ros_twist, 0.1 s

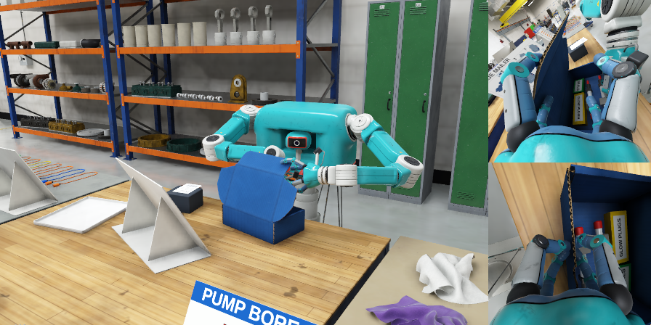R 440 111 857, 39 41 -83, 55 -82 -15, 2, tips 0 -6 115, 10 0 118, 0 10 118, -9 0 117. L 505 152 1010, -1 -99 -15, -97 -3 25, 90, tips 0 52 123, 52 0 123, 0 -51 123, -52 0 123. Base. Camera 1795 788 1454, -82 -51 -26, -53 85 -2

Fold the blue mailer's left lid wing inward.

right_twist: {linear: {x: 0.000, y: 0.000, z: 0.000}, angular: {x: 0.00, y: 0.00, z: 0.00}}
right_gripper: {position: 0.000}
right_thumb: {thumb_x: 0.000, thumb_y: 0.000, thumb_z: 0.000}
right_index: {index_x: 0.000, index_y: 0.000, index_z: 0.000}
right_middle: {middle_x: 0.000, middle_y: 0.000, middle_z: 0.000}
right_ring: {ring_x: 0.000, ring_y: 0.000, ring_z: 0.000}
left_twist: {linear: {x: 0.079, y: -0.022, z: -0.005}, angular: {x: -0.02, y: -0.08, z: 0.00}}
left_gripper: {position: 0.090}
left_thumb: {thumb_x: 0.000, thumb_y: 0.000, thumb_z: 0.000}
left_index: {index_x: 0.000, index_y: 0.000, index_z: 0.000}
left_middle: {middle_x: 0.000, middle_y: 0.000, middle_z: 0.000}
left_ring: {ring_x: 0.000, ring_y: 0.000, ring_z: 0.000}
cmd_vel: {linear: {x: 0.000, y: 0.000}, angular: {z: 0.00}}
